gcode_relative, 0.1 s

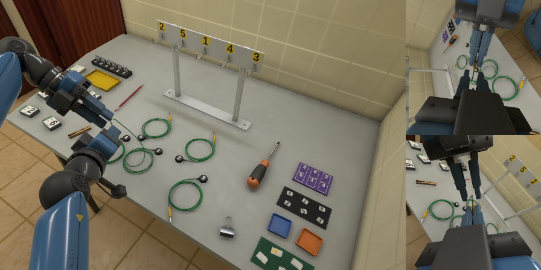R 454 212 958, 74 57 -36, 63 -37 68, 7. L 466 254 971, 32 -67 -67, -62 38 -68, 20. Camera 269 -224 1424, 52 42 -74, 65 -76 2

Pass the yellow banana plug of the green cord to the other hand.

T1 G91 G1 X0.0 Y0.0 Z0.0 A0.0 B0.0 C0.0 S0.3
T2 G91 G1 X1.0 Y-2.7 Z-3.2 A-0.1 B0.5 C0.0 S19.8
